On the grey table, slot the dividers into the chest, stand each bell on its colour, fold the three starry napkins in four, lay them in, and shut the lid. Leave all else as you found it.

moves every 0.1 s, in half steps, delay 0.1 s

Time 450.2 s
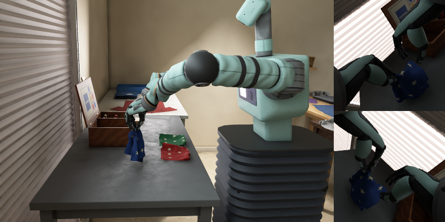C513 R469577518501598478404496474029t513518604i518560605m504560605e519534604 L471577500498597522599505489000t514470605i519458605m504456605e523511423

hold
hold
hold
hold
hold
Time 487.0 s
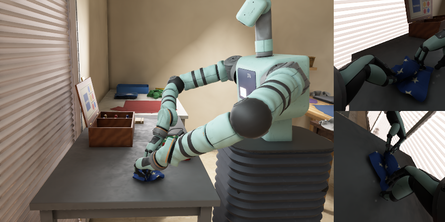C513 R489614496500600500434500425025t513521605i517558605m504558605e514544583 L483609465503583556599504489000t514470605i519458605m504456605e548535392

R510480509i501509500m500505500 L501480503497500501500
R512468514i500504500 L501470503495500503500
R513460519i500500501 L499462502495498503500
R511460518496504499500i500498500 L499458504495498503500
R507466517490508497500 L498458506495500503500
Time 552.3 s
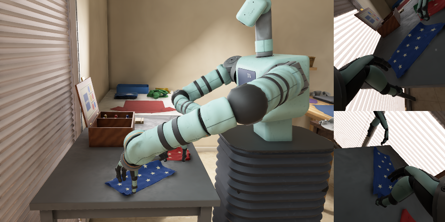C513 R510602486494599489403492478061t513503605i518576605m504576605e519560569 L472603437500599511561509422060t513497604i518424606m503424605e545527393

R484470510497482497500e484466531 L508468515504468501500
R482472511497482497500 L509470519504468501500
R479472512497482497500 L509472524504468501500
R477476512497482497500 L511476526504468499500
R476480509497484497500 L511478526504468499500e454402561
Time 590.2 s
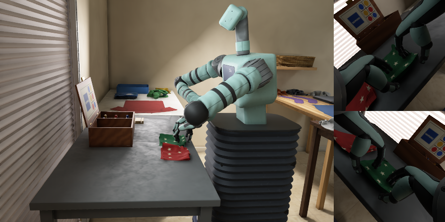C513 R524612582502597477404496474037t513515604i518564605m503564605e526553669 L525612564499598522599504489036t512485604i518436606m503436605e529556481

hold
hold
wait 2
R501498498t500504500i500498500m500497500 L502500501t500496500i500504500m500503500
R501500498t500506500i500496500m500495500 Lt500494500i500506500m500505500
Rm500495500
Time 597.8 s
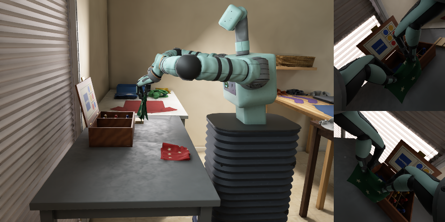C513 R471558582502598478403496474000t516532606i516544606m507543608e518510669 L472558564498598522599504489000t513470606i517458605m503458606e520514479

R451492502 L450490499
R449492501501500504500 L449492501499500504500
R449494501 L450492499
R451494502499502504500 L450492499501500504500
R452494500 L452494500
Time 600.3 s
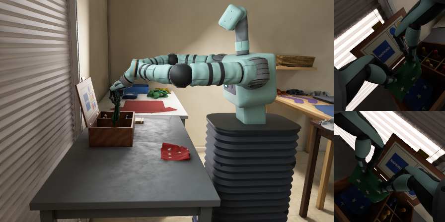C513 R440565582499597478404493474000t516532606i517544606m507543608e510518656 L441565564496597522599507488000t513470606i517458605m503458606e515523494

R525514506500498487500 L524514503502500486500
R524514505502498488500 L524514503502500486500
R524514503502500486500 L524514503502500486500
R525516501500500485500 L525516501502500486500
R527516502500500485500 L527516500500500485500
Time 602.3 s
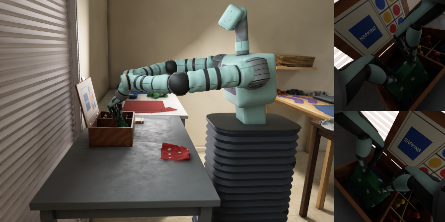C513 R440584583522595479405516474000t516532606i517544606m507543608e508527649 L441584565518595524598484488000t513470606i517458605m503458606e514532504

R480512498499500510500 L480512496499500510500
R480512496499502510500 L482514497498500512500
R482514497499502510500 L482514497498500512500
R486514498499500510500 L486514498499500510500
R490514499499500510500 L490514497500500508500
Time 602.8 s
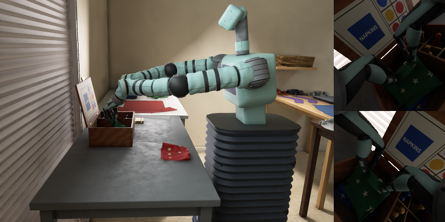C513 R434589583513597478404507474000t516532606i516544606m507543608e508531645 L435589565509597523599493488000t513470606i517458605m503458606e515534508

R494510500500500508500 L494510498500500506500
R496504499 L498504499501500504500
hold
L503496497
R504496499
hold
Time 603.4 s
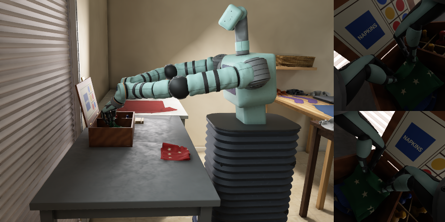C513 R432591583509597478403503474000t516532606i516544606m507543608e508533644 L433591565506597524599497488000t513470606i517458605m503458606e515536510

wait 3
R504494499 L507496498
hold
R504496499
L505496497
hold
hold
L506494500e503514505
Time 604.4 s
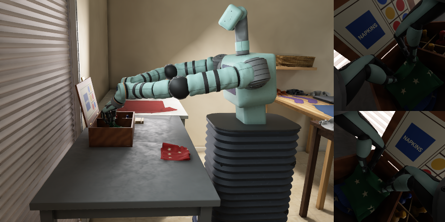C513 R432591583509597478403503474000t516532606i516544606m507543608e508533644 L433591564506597523599497488000t513470606i517458605m503458606e515536510

Le508530509
Le512540516
Le514540523
Le513536527
L504498499499500502500e514532529
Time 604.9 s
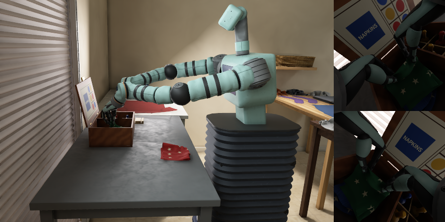C513 R432591583509597478403503474000t516532606i516544606m507543608e508533644 L433591565506597524599497488000t513470606i517458605m503458606e517544512

Le513528533
Le514524536
L503496499e513518538
Le511512539
Le512508537
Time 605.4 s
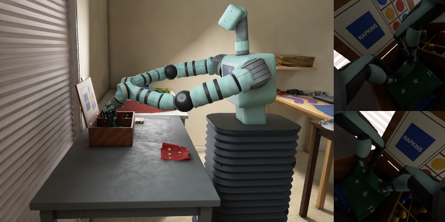C513 R432591583509597478403503474000t516532606i516544606m507543608e508533644 L433591564505597523599497488000t513470606i517458605m503458606e521553520

R500498500501500503500 L503500499499500502500
R498502499500500506500 L499502497499500504500
R496510499500502508500 L495506496500500508500
R492514500500504508500 L493512496499502510500
R490516499499504510500 L490516497499502510500
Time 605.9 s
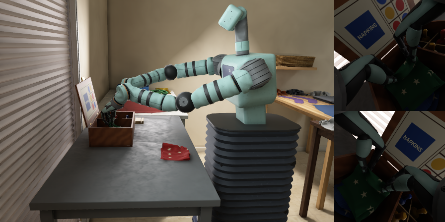C513 R431593583505597478403499475000t516532606i516544606m507543608e508534644 L432592564502597523599500488000t513470606i517458605m503458606e523555524

R492516500501502511500 L490516497499502510500
R494516500501502511500e500510487 L492516498499502510500
R494516498499504510500e500510485 L492516498501502511500
R494516498499504510500 L493516496501504509500
R494518498500504508500 L493516496500504508500
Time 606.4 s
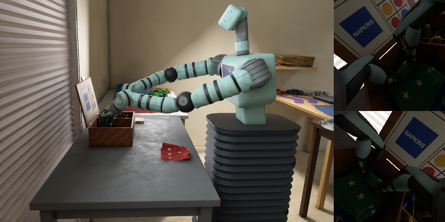C513 R427599582495597477403489478000t516532606i516544606m507543608e508538641 L427599564493597522598510485000t513470606i517458605m503458606e522553525

R496518499500504508500 L494516498500504508500
R498518499500504508500 L496516499500504508500
R498516499500502506500 L500516500500502506500
R500514500501502504500 L503512497500500506500e488456524
R503510499501500504500 L506506494e494476513
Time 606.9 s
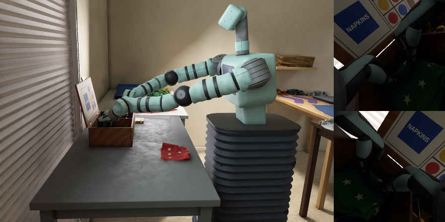C513 R425604582488597477403484480000t516532606i516544606m507543608e509542639 L425604564488597522597516482000t513470606i517458605m503458606e520547528

R503504499 L509502492e500502500
R503500499 Le501510496
L509496497
hold
L509496499499500502500
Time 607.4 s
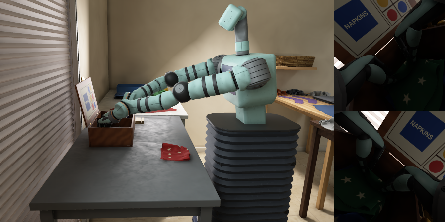C513 R424606582486597478404482480000t516532606i517544606m507543608e509544638 L424606564486596522597518482000t513470606i517458605m504458606e520544529

hold
L509494497500500500500
hold
hold
Rt499520493i500489496m497492495 Lt502482493i499509496m500503497
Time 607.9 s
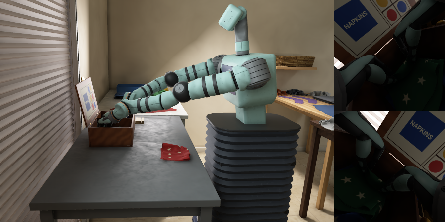C513 R424606582486597478404482480000t516532606i517544606m507543608e509544638 L424606564486596522597518482000t513470606i517458605m504458606e520544529

Rt498503497i501502499m496504497 Lt500497498i500496500m500493499
Rt497489498i501513500m498512498 Lt500508499i501485501m500487499
Rt497488498i501516500m498513498 Lt500511499i501485499m500486499
Rt498487499i501513499m499512500 Lt500511500i501488499m500490500
Rt499494499i500505499m499506500 Lt500506500i500495499
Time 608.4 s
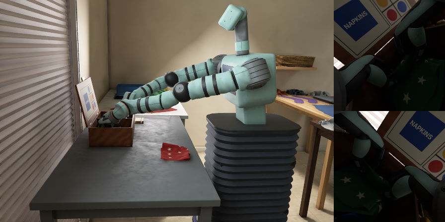C513 R424606582486597478404482480022t513522605i518558606m504556605e509544638 L424606564486597522597518482021t513477604i518443605m503443605e520544529

Rt500499500i500500499 Lt500502500i500499500
Ri500499500
hold
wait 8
R504488499499500502500 L507486498e503520482
R504478499 L506476495501500503500e508538467
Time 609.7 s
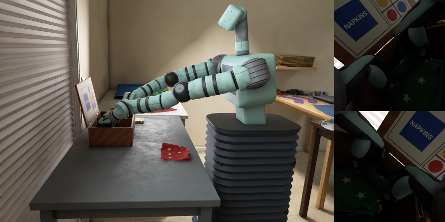C513 R424606582486596478404482480025t513521605i518558605m503558605e509544638 L424606564486597522597518482025t513479604i518442605m503442605e520544529

R504470499501500504500 L506468494501498504500e508542461
R504462499500498506500 L508460494501498504500e507532464
R503456499 L508456496501498503500e504518474
R503454499 L506452495e499504483
R503456499500498500500 L505452497e497496489
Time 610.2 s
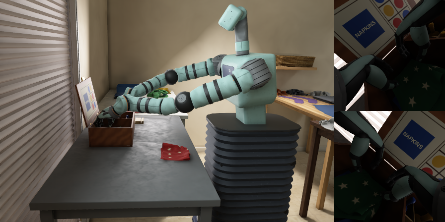C513 R424597582483596477405478479025t513521605i518558605m503558605e509539643 L424597563483596522597521484025t513479604i518442605m503442605e522554519

R503452497 L505452497500498500500e496490492
R505456497501498498500 L507456498
R508458496499496496500 L509458499501498496500
R516460497500496492500 L516458497500496492500
R524460497501498490500 L526458496500496492500
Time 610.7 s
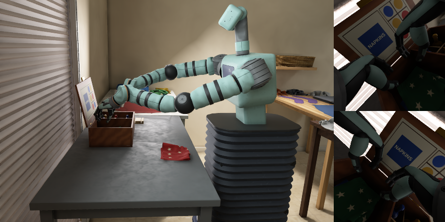C513 R424586582486596477405481477025t513521605i518558605m503558605e508532645 L425586562485596522597519486025t513479604i518442605m503442605e521553516

R531462495501498490500 L533462494500498492500
R533468494500496492500 L537468495501498490500e501504484
R535474494501496490500 L537474495501498490500e498498479
R535482494500498487500 L537482495501498490500e498496474
R538486493500500487500 L539486495502500488500e498496474
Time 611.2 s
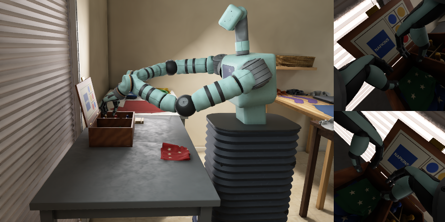C513 R433578580496597477404490475025t513521605i518558605m503558605e509526650 L434577561492597522599510489025t513479604i518442605m503442605e522556510

R539486495501500490500 L540488493500502487500e500502481
R539488495501500490500 L538490493501500490500e504506489
R537492497501500490500 L535492496501500490500e506508494
R528494496 L528494496500500492500
R518498497501500496500 L518496497
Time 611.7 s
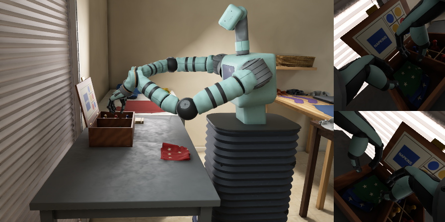C513 R442576579504597478403499475025t513521605i518558605m503558605e509523653 L443576560501597523599501489025t513479604i518442605m503442605e523557506

R509498499 L509496499501500498500
hold
hold
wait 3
L503498499
L502498501
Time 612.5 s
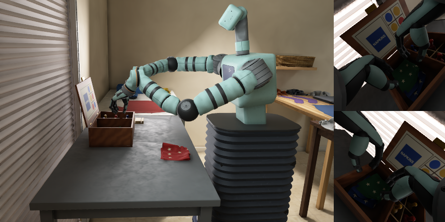C513 R444576579506597478403500475025t513521605i518558605m503558605e509523653 L446575560503597523599499489025t513479604i518442605m503442605e524558505

hold
hold
hold
R518494495t500494500i500505500m500506500 L516496495t500506500i500494500m500495500
R535492490i500506500e502488507 L533494489m500494500
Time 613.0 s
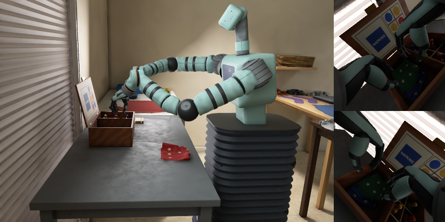C513 R445576579506597478403501475027t513520605i518559605m503559605e510522654 L447576560503597523599499489027t513480604i518441605m503441605e524559505

R548490486501500498500 L549492484501500498500
R563490480 L563492480
R568492477499498497500 L568492475499500497500
R569496473t500499500 L570496471
R568498471 L566500470
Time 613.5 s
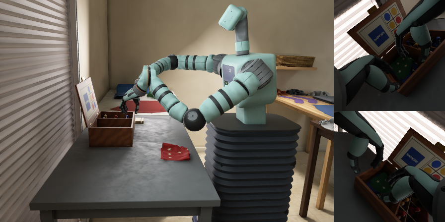C513 R460574574507597477403501474036t513515605i518564605m503564605e511520657 L461574555504597523599499489036t512485604i518436605m503436605e530566499

R564502468501500498500 L565502466
R564506463 L564506463
R563512459 L561512460
R561516458 L561518458
R559520458 L562520456500500500500
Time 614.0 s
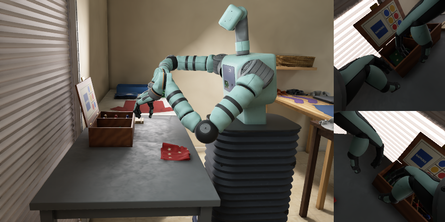C513 R479578563508597477403502474037t513515605i518564605m503564605e509521652 L480578544504597523599499489036t512485604i518436605m503436605e544577486

R559522458499500502500 L559522458
R561524460 L559524460
R562524463 L562526463500502500500
R561522466e493518456 L561524465
R563524467501500503500 L563524467
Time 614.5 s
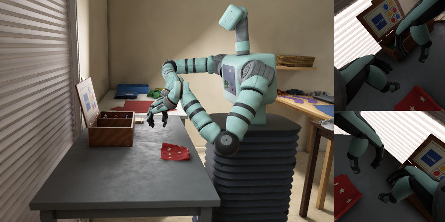C513 R494584553507597477403501474037t513515605i518564605m503564605e507527643 L495584533503597523599500488036t512485604i518436605m503436605e558582477

R564524468 L563524467498500499500
R564526470 L562526469
R563528471 L563528471499500502500e589510482
R564530476 L563530478e591508489
R562530484499500502500 L562532484e586504491
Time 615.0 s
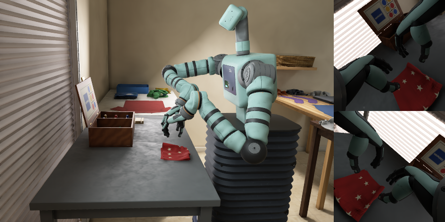C513 R513593543506597478403500474037t513515605i518564605m503564605e507536627 L514593524502597523599501489036t512485604i518436605m503436605e585586468

R555532492 L554532489e578504499
R545530497 L543530497e575516529
R534522500 L530522503500500500500e573542588
R522514503 L522516503e562550624
R511506504 L512508502e535530588
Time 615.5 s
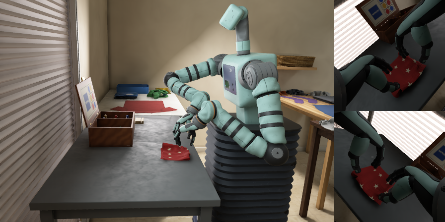C513 R523600542505597478403499474037t513515605i518564605m503564605e509543622 L524601522501597523599501489036t512485604i518436605m503436605e603591477

L504500501e507508531
hold
hold
hold
hold
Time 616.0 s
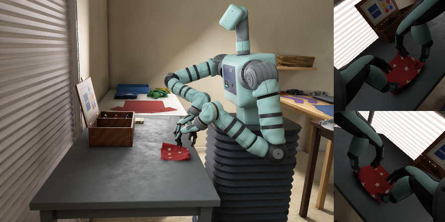C513 R524601542505597478403499474037t513515605i518564605m503564605e509544622 L525601522502597523599501489036t512485604i518436605m503436605e608594488

hold
hold
R499498502 L501498503
hold
R501498503 L501496503
L501496503
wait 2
R501504503499498502500 L503504503499500502500
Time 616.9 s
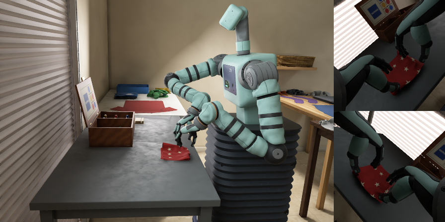C513 R523601542505597478403499474037t513515605i518564605m503564605e509544622 L525601523502597523599501489036t512485604i518436605m503436605e608594488

R503510503499498504500 L503510505499500504500
R503516503500500506500 L504516508498500506500
R503522503500500508500 L505522510498500506500
R505526504498500508500 L504526508500500508500
R505528504498500508500e513532504 L504528508500500508500
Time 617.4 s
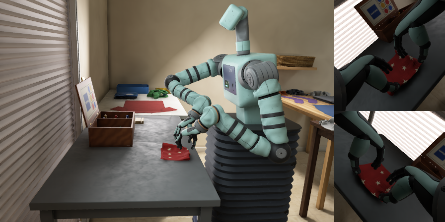C513 R524606542501597477404495473037t513515605i518564605m503564605e510548622 L525606524498598522599504489036t512485604i518436605m503436605e612594489

R503524503500500506500e515536505 L506524506498500508500
R503520503500500506500e515532507 L507520504498500506500
R504514501 L505514504501500504500
R504508501499500502500 L501508503
R501504503499500502500
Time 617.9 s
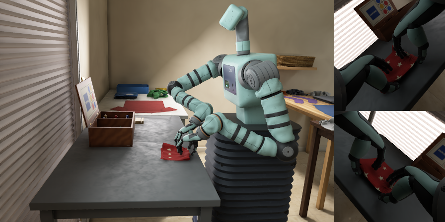C513 R524612543496597477404490474037t513515605i518564605m503564605e514556623 L526612525492597521599510488036t512485604i518436605m503436605e619592490

hold
hold
R502496501
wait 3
R502500501 L501500503
R502502501
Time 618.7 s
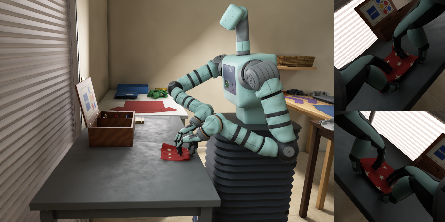C513 R524613543495597477404489474037t513515605i518564605m503564605e514556623 L526613525492597522599511489036t512485604i518436605m503436605e620592490

R502502501 L502500501
R500502500 L501500503
R500502500 L501500503
R502504501 L501502503
R502502501
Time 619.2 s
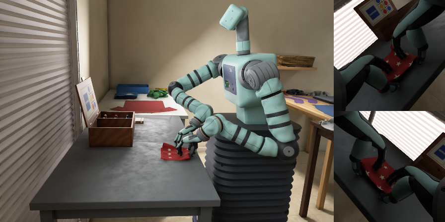C513 R524614543495597477404489473037t513514604i518564605m503564605e514556623 L526614525492597522599511489036t512485604i518436605m503436605e620592490

hold
hold
Rt500505500i500495500m500495500 Lt501495500i500505500m500505500
hold
Rm500495500 L500500500m500505500
Rt500505500i500496500m500495500 Lt500496500i500504500m500505500
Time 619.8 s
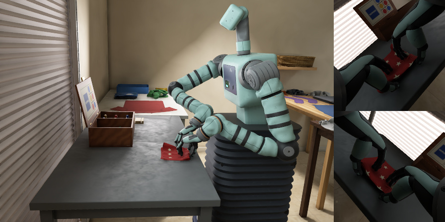C513 R524614543495597477404489473032t513516604i518561605m503561605e514556623 L526614525492597522599510489031t513483604i518440605m503439605e620592490

Ri500496500m500495500 Lt500496500i500504500m500505500
Rt500505500i500496500m500495500 Li500504500m500505500
Rt500505500i500496500m500495500 Lt500495500i500504500m500505500
Rt500506500i500496500m500495500 Li500504500m500505500
Rt500506500i500496500m500495500 Lt499495500i500504500m500505500
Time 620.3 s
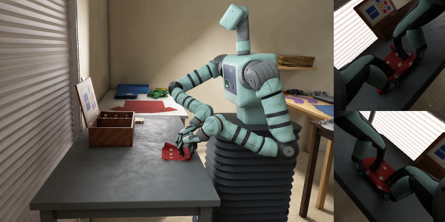C513 R524614543495597477404489473022t513520605i518555605m503554605e514556623 L526614525492597522599511489021t513480605i518445605m503446605e619592490

Rt499506500i500495500m500494500 L501500503t499495500i500505500m500505500
Rt499506500i500495500m500494500 Lt499495500i500505500m500505500
Rt499506500i500495500m500494500 Lt500495500i500505500m500505500
Rt500507499i500495500m500500499 L502502501t500495500i500505500m500505500
R504504501t500508499i500495500 Lt500495500i500505500m500505500
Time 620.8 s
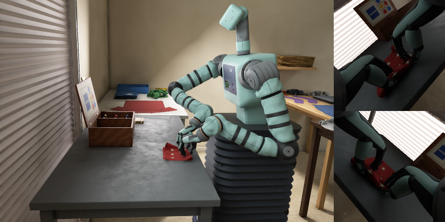C513 R524614542495597477404488473008t513527605i518548605m503547606e514557623 L525614526492597522599511489006t513472605i518453605m503453605e620592490

Rt500508499i500494500 Lt500494499i500506499m500499500
R499502502t500502499i500494499 Lt500493499i500507498
Ri500493498 Lt500497499i500507498
Rt500508498i499496499 Lt500494498i499504499m500501500
Rt500516495i498493497m500497499 Lt501487496i498509497m500504499
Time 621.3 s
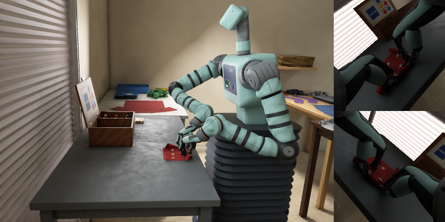C513 R524614542495597476404489473005t513528605i519542605m503549605e515557623 L526614526492597522599511489003t513471605i519455606m504453605e620592490

Rt501523492i498489495m500495498 Lt501480492i498513494m500506498
R502502501t502523491i498487494m500494498 Lt501478491i499514493
Rt502522491
R502502501 L503502499i498514494
Rt502523491m501495498
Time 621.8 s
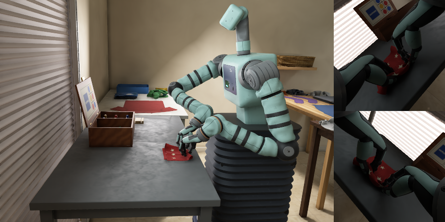C513 R524614542495597476404489474001t513531605i523541605m503547604e515557623 L526614526492597522599511489000t515469605i520456606m503456604e620592490

L502502501
R502504501
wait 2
R502502501 L501504498
hold
L501502498
R502504501
hold
